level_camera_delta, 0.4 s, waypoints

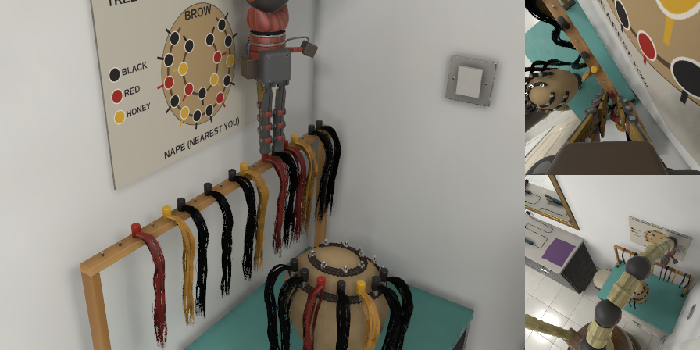R 10 449 1042, 1 100 0, -40 0 92, 20. Base. Camera 1543, 0 45 89, 100 0 0

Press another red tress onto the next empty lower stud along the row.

R500511500
